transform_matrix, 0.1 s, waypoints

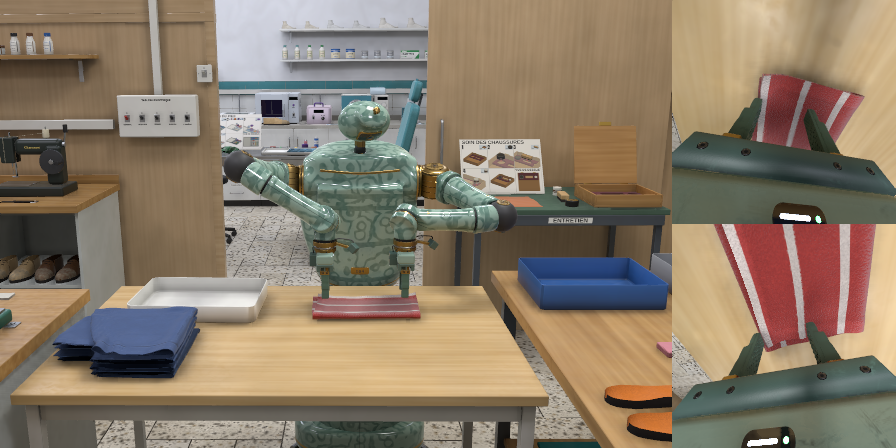R 416 -103 849, 0 0 -100, 100 1 0, 60. L 412 125 852, 0 -1 -100, 100 1 0, 60. Base. Camera 2316 -27 1490, -97 -2 -23, -2 100 -1
right matrix: -0.008 1.000 0.001 0.416 1.000 0.008 0.001 -0.103 0.001 0.001 -1.000 0.849; gripper: 0.060
left matrix: -0.012 1.000 -0.003 0.412 1.000 0.012 -0.008 0.125 -0.008 -0.003 -1.000 0.852; gripper: 0.060
base: 0.000 0.000 0.000

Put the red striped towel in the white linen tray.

right matrix: -0.008 1.000 0.006 0.420 1.000 0.008 0.003 -0.103 0.003 0.006 -1.000 0.821
left matrix: -0.012 1.000 0.001 0.416 1.000 0.012 -0.009 0.125 -0.009 0.001 -1.000 0.822
base: 0.000 -0.001 0.000
